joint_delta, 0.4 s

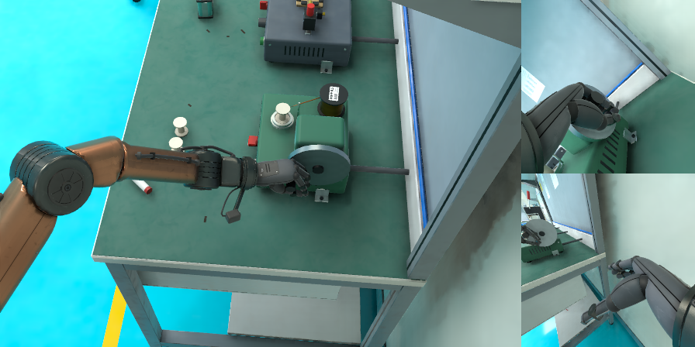R joints 34 32 1 120 -78 -44 78, 485 -235 91, 22 79 -57, 97 -23 5, 81, tips 13 -10 103, 18 89 104, 3 90 105, -11 90 102. L joints 10 57 2 76 -73 -31 36, 711 114 104, 47 -36 -81, -70 40 -59, 0, tips 13 -31 105, 17 -42 105, 4 -42 105, -11 -43 103. Torso joints 57. Camera 252 -275 1076, 36 41 -84, 76 -65 1

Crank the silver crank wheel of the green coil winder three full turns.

R500500500499499500501500 L499601501411515496480501t503474488i499515493m500507496r501504498
